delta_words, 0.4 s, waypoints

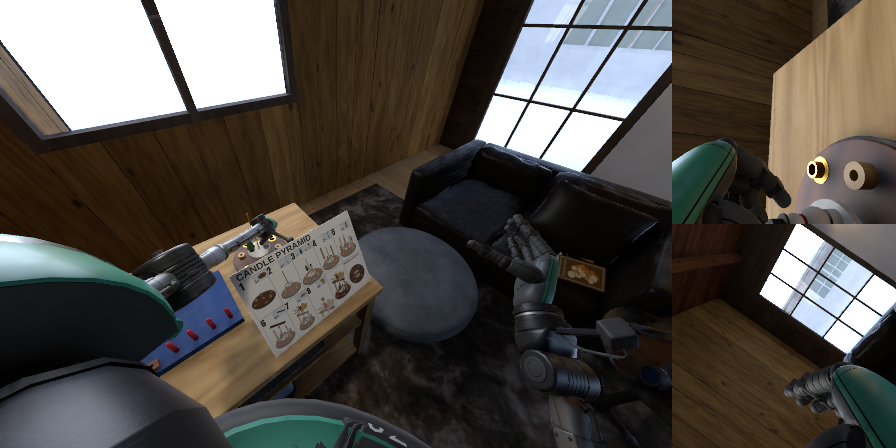R 304 302 297, -46 -16 87, 89 -10 45, 96, tips 15 -12 123, 21 106 124, 4 106 125, -13 107 122, -28 104 102. L -290 662 625, -48 87 9, -19 0 -98, 19, tips 15 -23 124, 16 -71 126, 6 -43 74, -10 -40 65, -22 -40 58. Base. Head 22 43. Camera 767, 0 68 73, 100 0 0

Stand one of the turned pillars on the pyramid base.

R right 0 tipaway 0 L right 12 up 69 away 10 close 3t500497500i500504499m499500500r500500500l501501502 B500500499 E501500
